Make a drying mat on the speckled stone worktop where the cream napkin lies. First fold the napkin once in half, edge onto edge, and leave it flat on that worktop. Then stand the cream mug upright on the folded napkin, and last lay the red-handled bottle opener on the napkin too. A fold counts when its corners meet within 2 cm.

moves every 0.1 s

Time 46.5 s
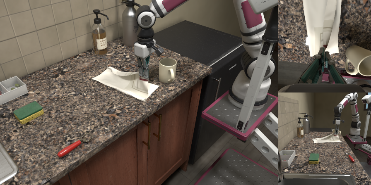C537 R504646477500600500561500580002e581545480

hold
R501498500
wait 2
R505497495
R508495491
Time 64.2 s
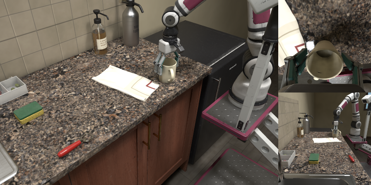C537 R530654500500600500582500558087e598539484

R501498499500500500461
hold
hold
R501497500
R500489499
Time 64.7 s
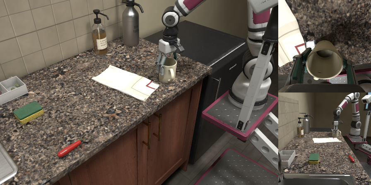C537 R530654500500600500581500558076e598539484

R497480498
R489475493500497500500
R480474488500493500500
R470481483500488500500
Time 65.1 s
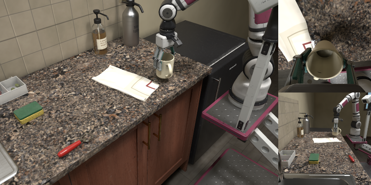C537 R525645497500600500578499562076e599539483

R463490480500484501500
R461496479500484501500
R461498478500484501500
R464501480500485500500
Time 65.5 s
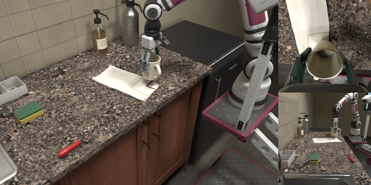C537 R508643488500600501561499579076e587543484

R471504484500487500500
R482507490500492501500
R490508493
R495505497
